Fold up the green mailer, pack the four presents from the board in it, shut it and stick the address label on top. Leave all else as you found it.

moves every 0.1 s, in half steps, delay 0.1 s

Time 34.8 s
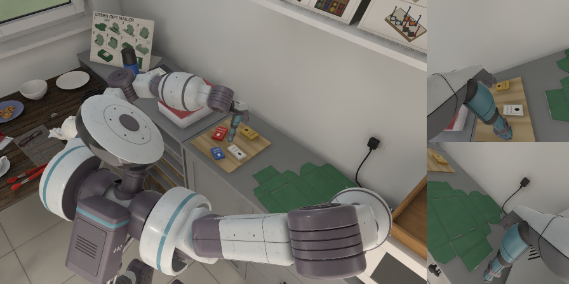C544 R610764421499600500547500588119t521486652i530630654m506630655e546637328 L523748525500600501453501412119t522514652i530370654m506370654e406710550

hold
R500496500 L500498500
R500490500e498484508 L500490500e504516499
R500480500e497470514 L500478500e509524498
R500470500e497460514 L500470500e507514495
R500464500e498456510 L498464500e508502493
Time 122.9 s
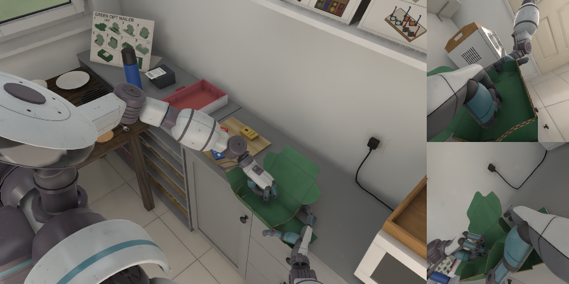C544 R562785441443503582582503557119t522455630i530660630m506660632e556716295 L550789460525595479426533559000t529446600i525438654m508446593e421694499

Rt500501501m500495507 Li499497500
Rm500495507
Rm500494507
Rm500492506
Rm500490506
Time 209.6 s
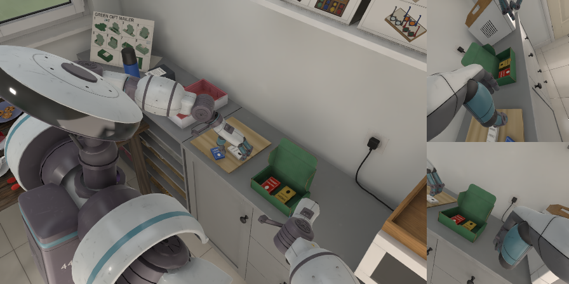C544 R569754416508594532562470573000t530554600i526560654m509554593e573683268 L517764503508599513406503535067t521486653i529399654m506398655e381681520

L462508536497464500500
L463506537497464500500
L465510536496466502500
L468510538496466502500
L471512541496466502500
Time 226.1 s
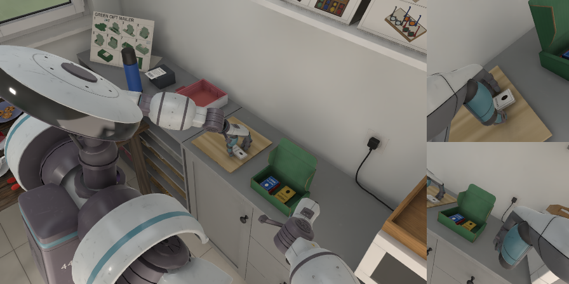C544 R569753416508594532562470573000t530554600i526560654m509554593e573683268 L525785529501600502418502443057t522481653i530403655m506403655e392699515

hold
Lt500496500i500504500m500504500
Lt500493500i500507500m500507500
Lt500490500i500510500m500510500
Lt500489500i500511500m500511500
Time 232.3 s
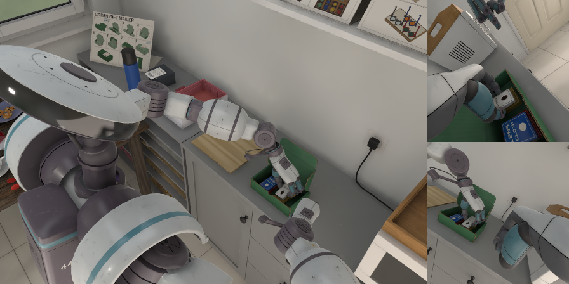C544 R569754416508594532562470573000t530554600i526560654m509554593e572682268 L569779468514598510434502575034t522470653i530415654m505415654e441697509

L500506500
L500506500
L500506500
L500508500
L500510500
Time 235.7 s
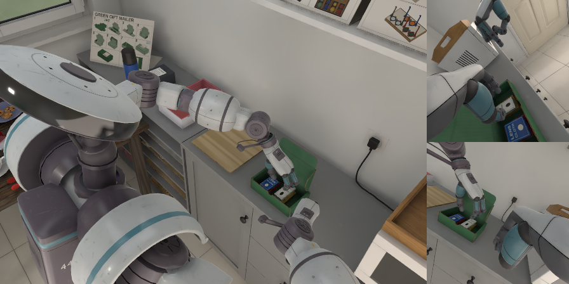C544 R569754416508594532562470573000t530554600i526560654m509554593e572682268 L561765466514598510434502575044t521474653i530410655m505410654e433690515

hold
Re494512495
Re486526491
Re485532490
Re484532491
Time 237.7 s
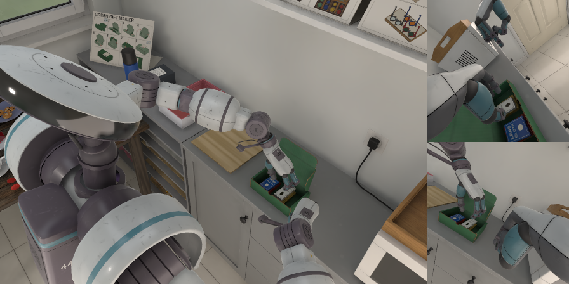C544 R569754416508594532562470573000t530554600i526560654m509554593e552716263 L561765466514598510434502575044t521474653i530410655m505410654e433690515

R499500502e455556510
Re453558513
Re450560516
Re448560519
Re445560522
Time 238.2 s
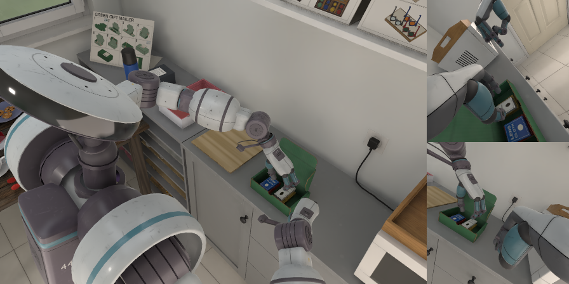C544 R569754416508594532562470572000t530554600i526560654m509554593e540731265 L561765466514598510434502575044t521474653i530410655m505410654e433690515

R499500502e443558525
Re440558531
Re439558535
Re437556538
R500500500498498499500e440554541
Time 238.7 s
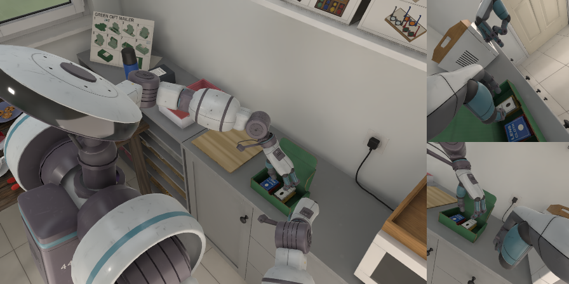C544 R569754416508594532562470572000t530554600i526560654m509554593e525747272 L561765466514598510434502575044t521474653i530410655m505410654e433689515

Re459536531
hold
L500498500
hold
R500502500
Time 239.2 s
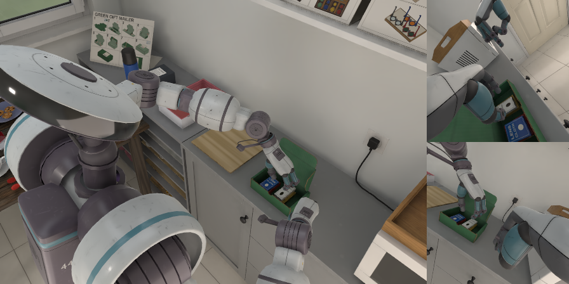C544 R569754416508595532561470573000t530554600i526560654m509554593e516754278 L561764466514598510434502575044t521474653i530410655m505410654e433689515

hold
R507506511502502504500 L498492499496492499500t500503500i500497500m500496500
R521514525499504510500 L498482496487480497500t500507500i500493500m500493500
R527520536498506514500 L498474493483472496500t500509500i500492500m500491500
R530520539500506516500 L496474492480468496500
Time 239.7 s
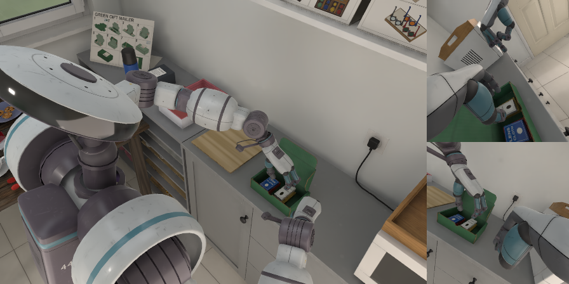C544 R572756419505595531564473572000t530554600i526560654m509554593e517755281 L561762465515599506427507568053t521478653i530405655m505405654e431690515

R530520539501506514500 L496474492481468495500
R530520536500506513500 L498476493482470493500
R530520536500506513500 L501474493485470490500
R532520537501506514500 L501480496489470488500
R530522539501506514500 L504482498494470485500
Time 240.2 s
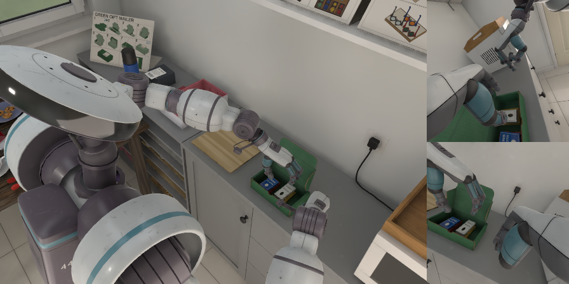C544 R579761429493595531571483568000t530554600i526560654m509554593e522757295 L561755462521598495412521542062t521483653i530402655m505400654e422692516

R529522537500506513500 L507484498497472482500
R530522536498506514500 L511486499498472480500
R530520536500506513500 L513488500502472479500
R532520537500506513500 L513488500504472477500e476578464
R532522537501508514500 L514488502504472477500
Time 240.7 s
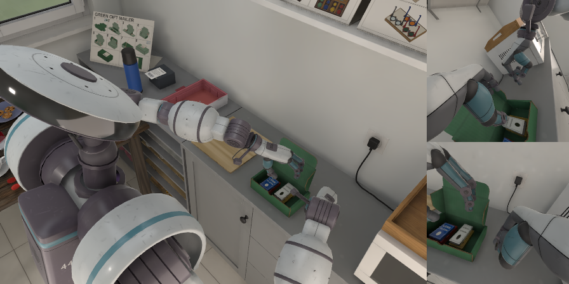C544 R587767439482593531576493565000t530554600i526560654m509554593e526758308 L564750463537593501409537517062t521483653i530402655m505400654e415706512

R536524544500508518500 L516488503505470475500
R543532555501506524500 L516490500507470477500
R545534559504506527500 L516490500507470477500
R542532556507504529500 L517490501507470477500
R533530548508502531500 L517492501507470477500
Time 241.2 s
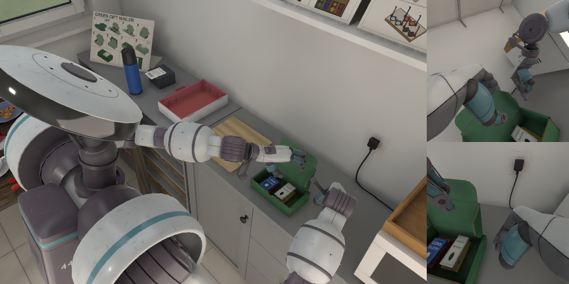C544 R596775453464587534579509561000t530554600i526560654m509554593e532756325 L569746464554583516417555495062t521483653i530401655m505400654e411728498

R524526543511502527500 L518490500505470475500e508582416
R512524539516502524500 L517490499505470475500
R502520535520504522500 L518490500507470477500
R491514529523504519500 L520492498505470478500
R481510526524506518500 L520490498505468478500e530560402
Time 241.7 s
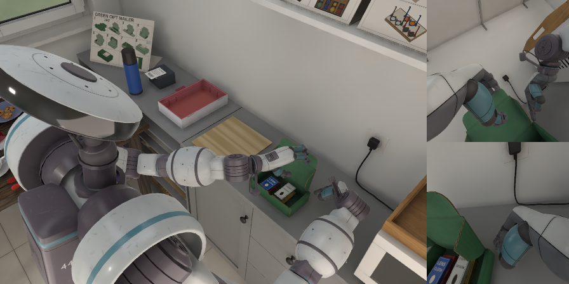C544 R599780465444570545576520562000t530554600i526560654m509554593e534753339 L574742466564569534435572476062t521483653i530401655m505400654e413748476

R476508522524506518500e469518503 L518492500505470481500
R475506518526504516500e481514489 L519492503504474483500
R474506509521504512500e483512480 L536496517501476490500
R472504502512504507500 L560496537497476497500
R479500498506502505500 L556496536497482503500
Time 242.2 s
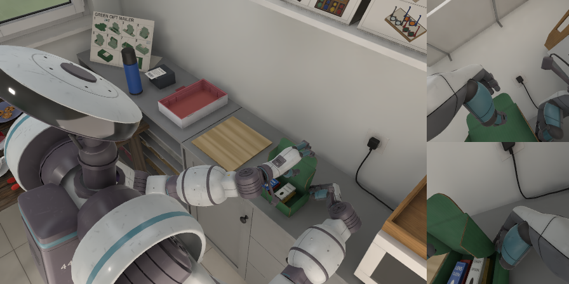C544 R592781470438551560576518563000t530554600i526560654m509554593e528757339 L581739469563560550453580463062t521483653i530401655m505400654e423759456

L527502518
hold
L497500500
hold
hold
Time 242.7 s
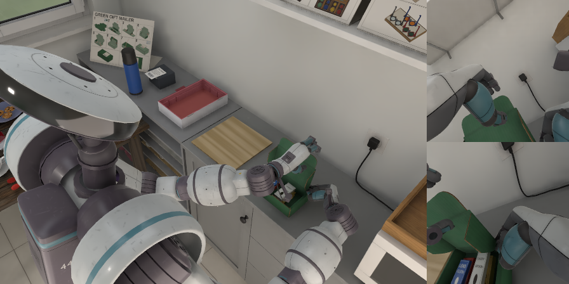C544 R590781469437549561575518563000t530555600i526560654m509554593e526758337 L586739473559561553454579460062t521483653i530401655m505400654e432759453

L515510513488500511500
L529520527478500523500
L535522532474500528500
L535526530476500529500e555468525
L535524530477500528500e559464526
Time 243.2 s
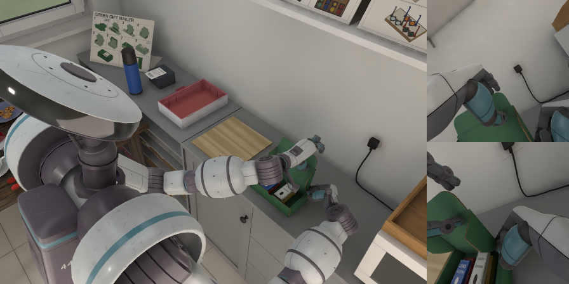C544 R590781469437549561575518563000t530554600i526560654m509554593e526758337 L591744478548577542443564449062t521484653i530401655m505400654e439755455

L538524532475500526500e559460526
L543526536477500525500e558446543
L542522538479500522500t501499500e555442546
R499502502 L525514526488500514500
L508506509
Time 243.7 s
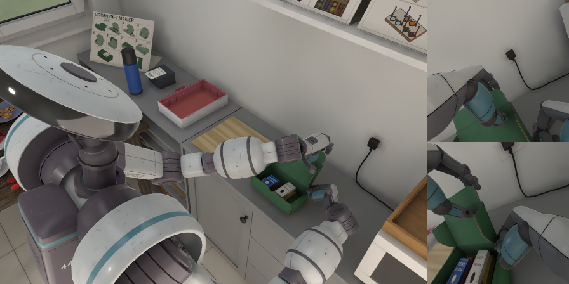C544 R591781470437549561576519563000t530555600i525562654m509554593e526758337 L601751486528592526431538439063t521485653i530401655m505400654e455743464

Rt499500500i501496499
hold
Ri501495498 Lt500498500
Rt499500500 L494508498503500497500t500499500i500503500m500503500
Ri500495498 L479526482509500489500i500506500m500506500
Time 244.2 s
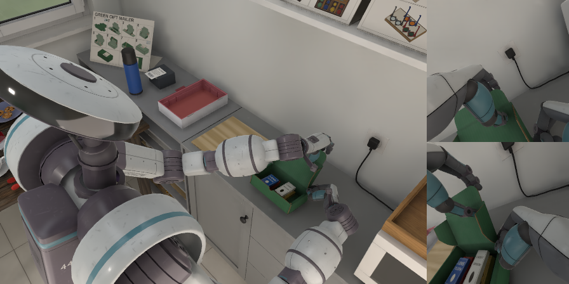C544 R590781469437549561575519563000t530554600i526561654m509554593e526758337 L601751486528593525431538439063t522485653i530401655m505400654e456742465

Rt499501500i500497499 L469534474514500483500m500509500
L479520482515500482500i500505500m500505500
Rt499502499 L492500494516500484500i500501500m500505500
Ri500497499 L498500499513500488500t500493500i499504500m500501500
L498500499513500485500e479510498
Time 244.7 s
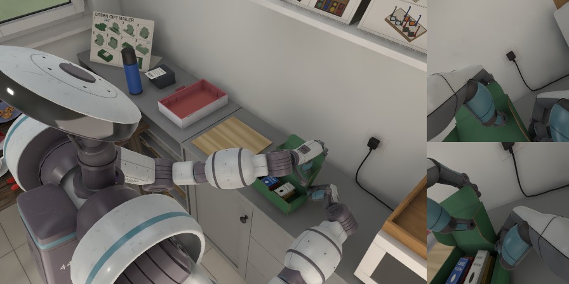C544 R590781469437549561576519563000t529554600i526560654m509554593e526758337 L597754482540585535437553444057t522485653i530406655m505410654e447749462

Ri501496499 L497498497514500483500t500490499i500506499m500500499
Ri501495498 L497498497517500483500t501489499i500506499m500501499
L497500497518500481500t500487499i500506499m500502500
Ri501493498 L497502497519500477500i500505499
Ri500495499 L493506496523500472500t500485499i500506499m500502500
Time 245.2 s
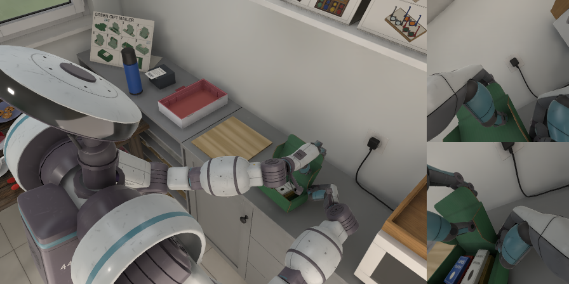C544 R591781470437549561575519563000t529556599i525563655m509554593e526758338 L596752481550574545445567451054t521485653i530410654m505411654e441752460

Rt500499501 L490510494527500471500t501484498i500506499m500502499
Ri501491497 L488514493529500469500t501483498i500506499m500503499e470520480
Ri502489496 L491514492527500471500t501483498i500507499m500503500e476514488
Rt500499501i502488496 L494512495523502475500t501484498i500507499m500503500e484510491
L494512495520500480500t501485498i499507499m500505499e490506494
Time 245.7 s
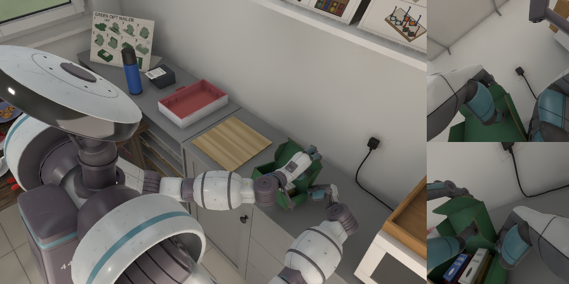C544 R591781470438549561576518563000t530555600i525563655m509554593e526758338 L593753479564551557462586466042t522476652i530415653m505413654e434757454

Ri502489496 L493514496518500481500t501485498i499509499m501506499
Ri502488496 L491520495518500481500t501485498m501507498
L485530490517498480500t501486498i500511498m501508498
Ri502487495 L485536487514498483500t501493499i500509498m500507498
L491528492t500502501i500507498m500505498
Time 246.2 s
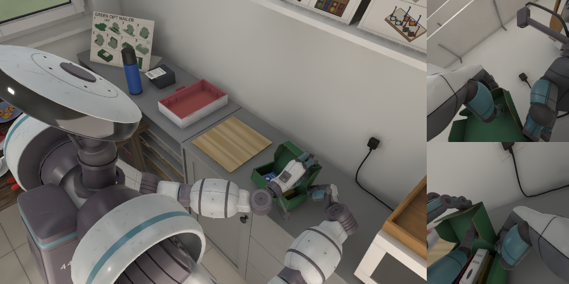C544 R590781470438549561576518563000t529554600i526559653m509554593e526758338 L590756476571534562475594477028t522461650i530413655m506412655e431759453

Rt500501500 Lt500509503i500505499m500504499
Lt499513503i500503499m500503499
Lt499513502m500502499
Rt501502499i501493497 Lt499512502i500502500m500502499
Rt501503499 L500498497t500511502i500502500m500502499
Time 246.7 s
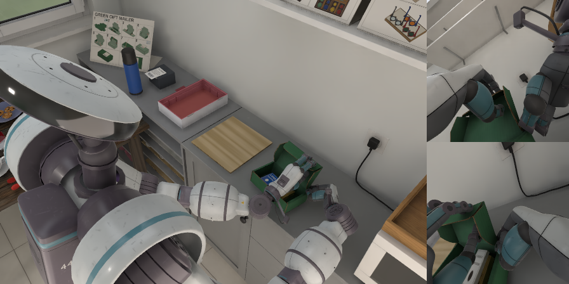C544 R590781470437549561576518563000t529553600i526557653m509554593e526758337 L589758476571530563477595480032t522464651i530412655m506412655e430759453

L495474493499500502500t500513502i500496500m500496500
Ri501494498 L486452488495500506500t500516501i500489500m500489500
L477442478490502512500t500514500i500485500m500488500
Rt500502499i500497499 L462446465486508517500t500511500m500489500e455508501
Ri500498499 L441460455487520518500e428500526
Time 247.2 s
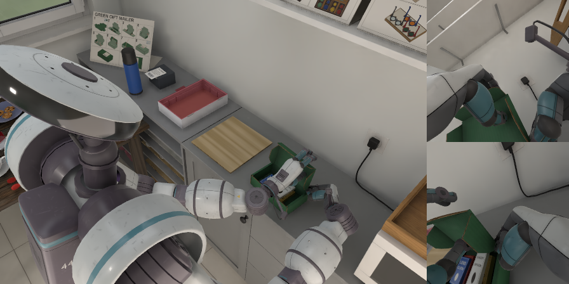C544 R590781470437549561575518563000t530554600i526557653m509554593e526759337 L585748472570539561471592475064t521484653i530400655m506401655e426761452

Ri500499500 L437474457490528515500t500502500e420490545
Ri500501501 L459484474493526512500
Ri500502501 L484490491494520513500t500499500
L495494496496516515500
L497492497496516515500
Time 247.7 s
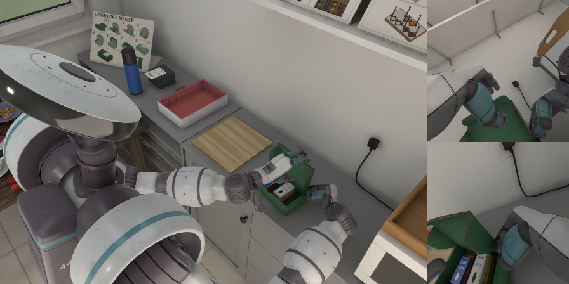C544 R590781470437549561575518563000t530554600i526560654m509554593e526758337 L575743464573553543453585476071t521488653i530397655m506397655e412758462

L496488502494518516500
L496486505493522518500
L499488504492524522500
L499486504491526524500
L500484506491526524500
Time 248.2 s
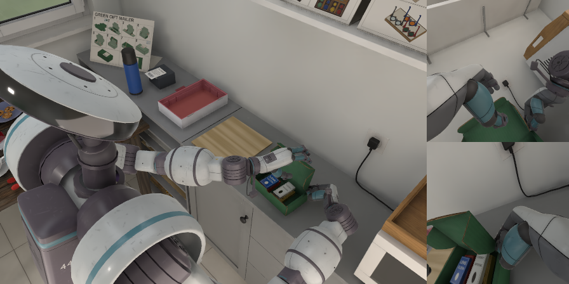C544 R590781470437549561575518563000t530555600i526560654m509554593e526758337 L574741463570567526435574482070t521487653i530397655m506397655e411746480

L500484506492528525500
L502484504491528526500
L500482506491528526500
L502484507490528528500
L505484507490528528500
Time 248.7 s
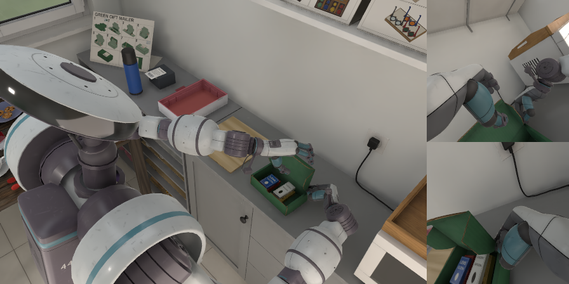C544 R590781470437549561575518563000t530555600i526560654m509554593e526758337 L574738463557582506418557497070t521487653i530397655m506396655e415720503

L505482507491528526500
L503482505491528526500e537362552
L503482505489528525500e542362543
L505484507489526525500
L506488508492524525500e545406515
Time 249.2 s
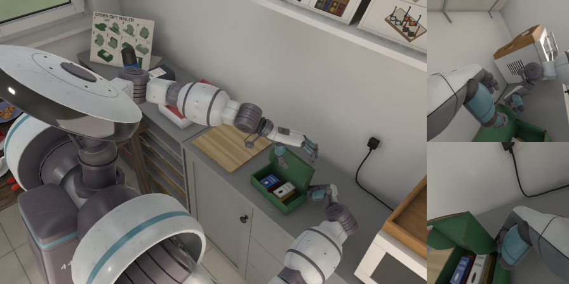C544 R590781470437549561575518563000t530555600i526560654m509554593e526758337 L573735463535593488408537516070t521487653i530397655m506396655e424687517

L508484506493522523500e541452501
L507486504492524525500e540482492
L507488501492526525500
L506488500494518516500
hold
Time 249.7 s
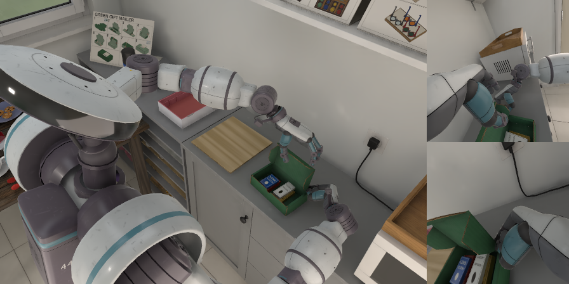C544 R590781470437549561576518563000t530555600i526560654m509554593e526758337 L574731463511597477408519535070t521487653i530397655m506396655e435675518

hold
hold
Lt501495500i500507500m500493500
Lt503478500i500510501
Lt501482502i501508502
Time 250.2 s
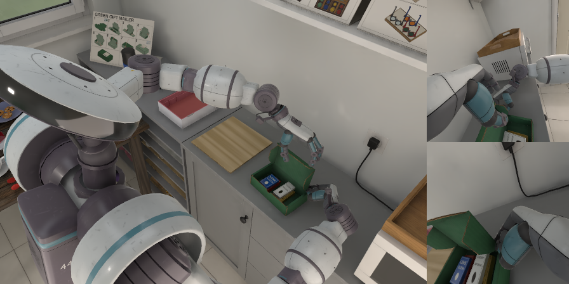C544 R590781470437549561575518563000t530555600i526560654m509554593e526758337 L573731463509597476408517535068t522485653i530400655m506393655e437675517

Lt501483501i501508502
Lt502482499i501508501
Lt502483499i500508501
Li500509500
Lt501496500i499511500
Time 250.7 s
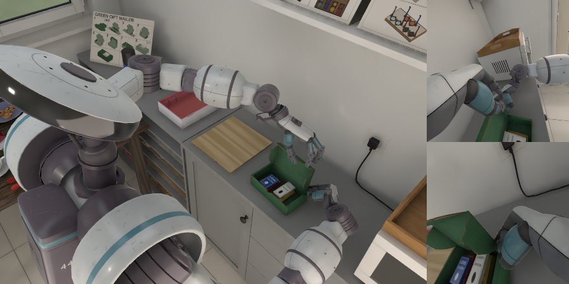C544 R590781470437549561575518563000t530555600i526560654m509554593e526758337 L574732463509597476408517535033t525455654i531413657m506390655e437675517

Li499513498
Li499513497
Li500509498
Li500505499
L500500500500498500500
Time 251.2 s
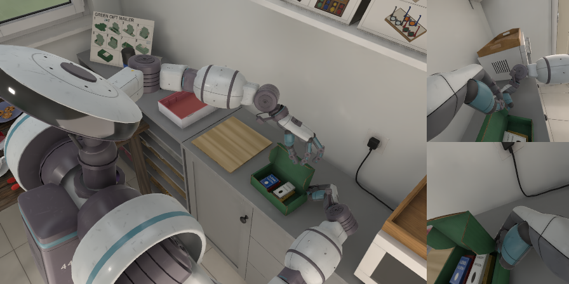C544 R590781470437549561575518563000t530555600i526560654m509554593e526758337 L574732463509597476408517535022t525453654i530431655m506390655e437675517

L500498503502486501500
R497500500500502500500 L502496504504472501500
L502494504507466501500
R496500499500502500500 L500496503508464499500
R498500499500502500500 L500496503508464499500e497486503
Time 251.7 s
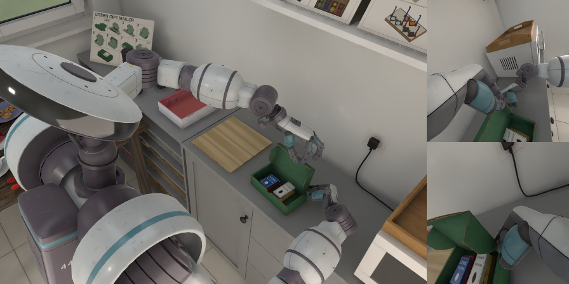C544 R590781470438549561576518562000t530555600i526560654m509554593e525759337 L574731464513598482403516517022t525453654i530432655m506390655e436670519

R498502499500504500500 L503496503507464501500
L506496502507464501500
R497502500500502500500 L504498501508464499500
R497500500500502500500 L503498503508464499500
R497500500500502500500 L505496504508464499500e523512491
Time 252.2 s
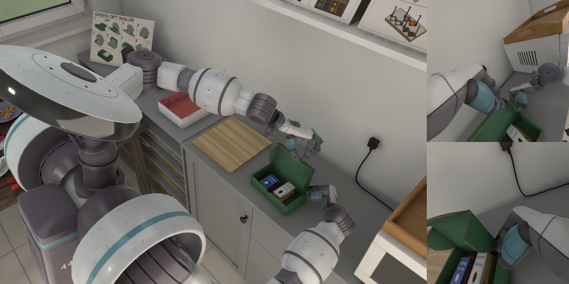C544 R590781469439549563578518560000t530555599i526560654m509554593e524760336 L575730465518598493403516484022t525453654i530432655m506390655e437671518

R497500500500502500500 L505496504510464501500
R497500500500502500500 L505496504510464501500
R497500500500504500500t500499500 L505498504509464502500
L504498501509464502500
R497502500 L506502502509466502500e544504482
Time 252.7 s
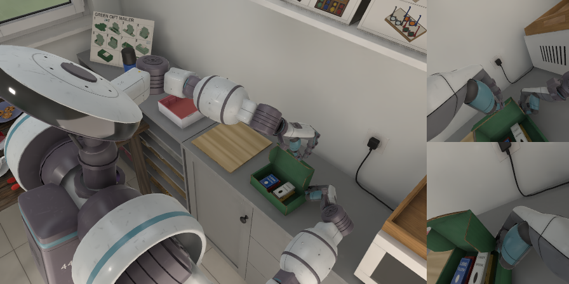C544 R589781469441549564579519558000t530555600i526560654m509554593e522760336 L577728467518598506413519454022t525453654i530432655m506390655e444675515

R497502500500502500500 L506512502507472501500
L508534506504482501500
R497500500500504500500t499500500 L508552506504494501500
L500552503505500497500e501526493
L493538496508500491500e494520498
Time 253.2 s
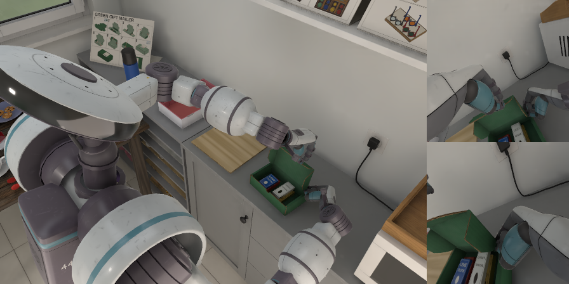C544 R589781469442549565580519557000t530554600i526560654m509554593e521761335 L578736469517598513422521441022t525453654i530432655m506390655e452679511

L493520496e493514499
hold
hold
Rt500501500
L500502500
hold
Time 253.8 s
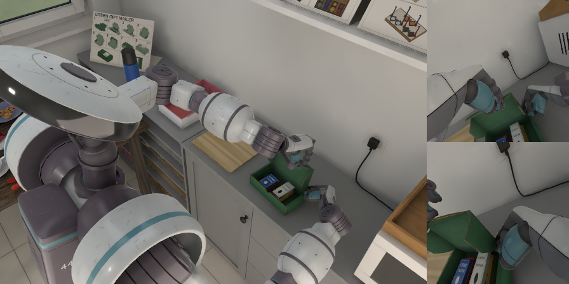C544 R589781469442549565580519556000t529555600i526560654m509554593e521761335 L578740468521597516423526442022t525453654i530432655m506390655e451682511

hold
L502502501
Rt501500500
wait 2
Ri499499500
L491506495505500494500
Rt500501500i500499500 L476514482514500483500
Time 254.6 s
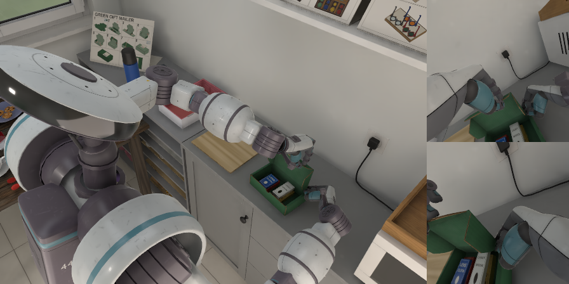C544 R589781469442549566580519556000t530555600i526560654m509554593e521761335 L578740468521597516423526442022t525453654i530432655m506390655e451682511

L462522473521500476500
L459524471522500471500e477542496
Rt499501500 L462526473522500471500
L465528473523500472500i499501499
Ri500499500 L467532474522500474500i499502499
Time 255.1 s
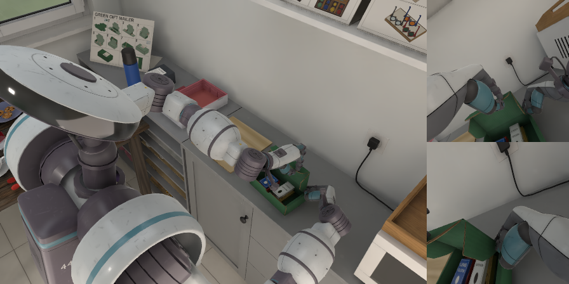C544 R588781469443549566580519557000t530555600i526560654m509554593e521761335 L570744463540586531431551448022t525453654i530431655m506390655e445691510

R500502500 L472534477522500471500i499503499e490546484
Ri500499500 L473536480522500471500i500503499e494544482
Ri500499500 L474536481522500471500e494548479
L474538481523500472500i501503499e497550476
L476538482523500472500i502502500e501546474
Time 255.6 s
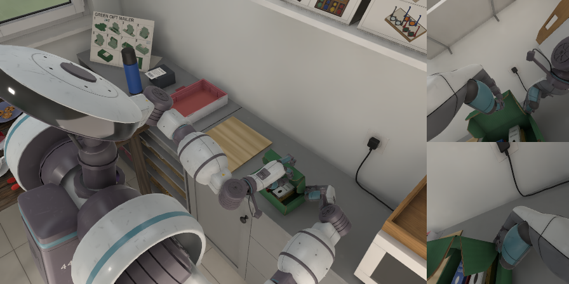C544 R589781469443549566580519556000t529555600i526560654m509554593e521761335 L563750458560566545448575460022t525453654i529432654m506390655e442704506

Rt500499500 L479542482520500473500e503546471
Rt500499500 L482546485522500471500i500499501e506548468
Rt501500500 L485550490523500472500i499498501e508548465
Rt500501500 L491552492521500476500i499498500e505554463
L497548497515500479500e493558462
